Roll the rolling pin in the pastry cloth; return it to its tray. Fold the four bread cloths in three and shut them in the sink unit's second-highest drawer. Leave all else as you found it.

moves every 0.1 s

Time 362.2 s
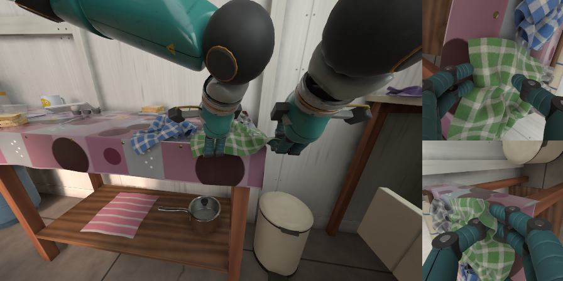C520 R538527327511567574490574434000t500494646i512505647m488503648e599457286 L497529336485567573487426566046t500532646i512469647m488469647e440464316 E509520

Ri500485493
Rt500520489m500483492
Rt500521488i500484492m500483491
Rt500522488m500482491
Rt500522487i500483491m500482490
Rt500523487m500481490 Lt500503500i500497500m500497500
Rt500524486i500482491 L499501499501501500500t500505500i500495500m500495500
Rt500524485i500482490m500480489 L498502497501503500500i500495500
Rt500525485i500481490m500479489 L495504495500506500500
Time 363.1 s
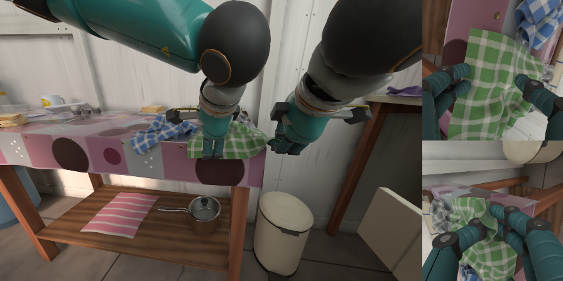C520 R538527327511567574490574434000t500495646i512504647m488503648e599457286 L496529336487567574489425566054t500536646i512465647m488465647e439464316 E509520

Rt500525484m500479488 L494505495500507500500
Rt500526484i500480489m500478488 L493506495500507500500
Rt500527483m500478487 L494506496500506500500
Rm500477487 L495507499500504500500
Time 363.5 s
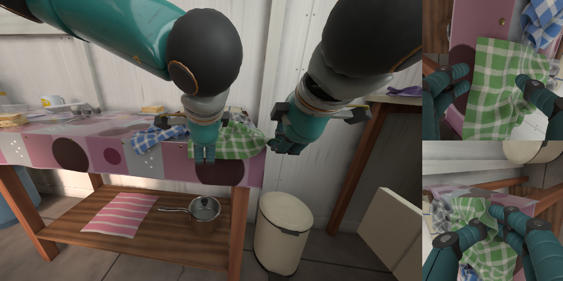C520 R538527327511567574490574434000t500496646i512503647m488503647e599457286 L494532334495566575495425566055t500537646i512464647m488464647e434464316 E509520

Rt500528482i500479488 L496509501
Rt500528481m500476486 L498507502
Rt500529480i500478487 L499505502
Rm500475485
